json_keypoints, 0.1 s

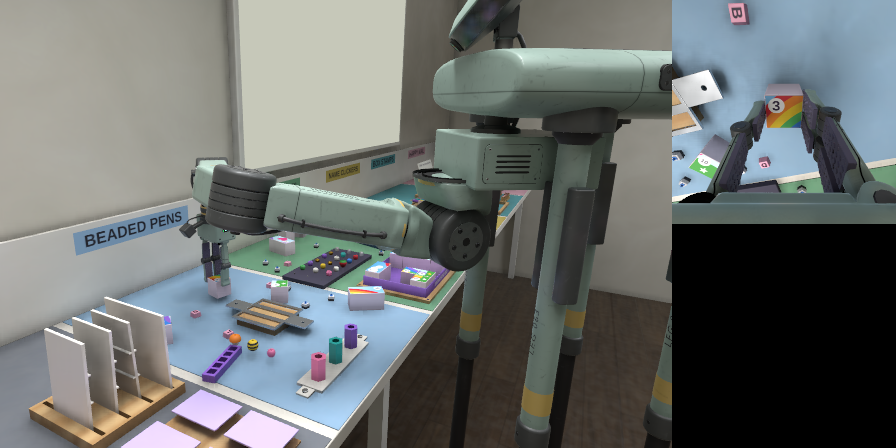R 669 -290 57, 0 0 -100, 64 -77 0, 38. Base. Camera 505 747 460, -11 -96 -26, -99 11 1
{"arm": {"points": [669.3, -289.3, 177.4, 650.2, -267.5, 57.4, 687.8, -312.2, 57.5]}, "base": [0.0, 0.0, 0.000]}

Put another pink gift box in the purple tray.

{"arm": {"points": [662.2, -290.6, 209.4, 644.7, -268.3, 89.5, 679.0, -311.7, 89.2]}, "base": [-0.1, -0.2, 0.000]}
